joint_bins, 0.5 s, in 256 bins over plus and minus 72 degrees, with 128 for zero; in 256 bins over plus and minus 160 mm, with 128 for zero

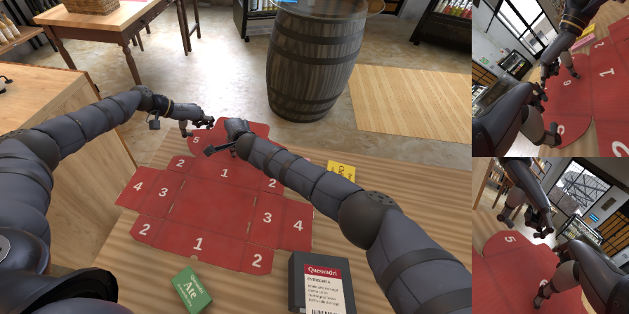R joints 63 -15 -90 43 11 -30 65, 646 239 836, 34 22 -92, 76 51 40, 72, tips 15 -13 121, 16 106 124, 6 44 74, -10 40 67, -22 39 59. L joints 55 53 -66 61 124 -50 -73, 627 341 846, 14 -19 -97, -57 78 -24, 30, tips 16 -16 107, 16 -78 108, 6 -43 74, -10 -41 66, -21 -39 60. Torso joints 701. Base. Head 20 50. Camera 122 26 1408, 60 22 -77, 34 -94 0

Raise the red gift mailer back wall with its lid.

134 146 121 159 168 109 102 202 127 128 128 128 128 128 128 128 128 128 128 128 128 128 128 124 126 133 115 132 120 115 79 128 128 128 128 128 128 128 128 128 128 128 128 128 128 128 129 128 128 128 128 128
